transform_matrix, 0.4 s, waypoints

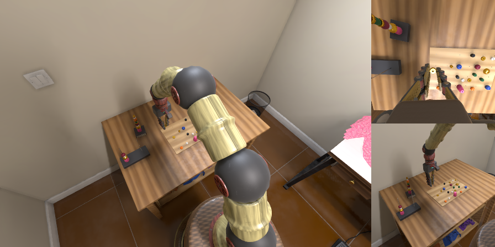R 658 195 138, 1 0 -100, 45 -89 1, 18. Base. Camera 51 181 977, 57 -11 -81, -18 -98 0
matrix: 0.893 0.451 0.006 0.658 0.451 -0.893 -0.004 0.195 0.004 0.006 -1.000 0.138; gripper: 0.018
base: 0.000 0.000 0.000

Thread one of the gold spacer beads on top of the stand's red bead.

matrix: 0.889 0.458 0.000 0.622 0.458 -0.889 0.004 0.273 0.002 -0.003 -1.000 0.198; gripper: 0.008
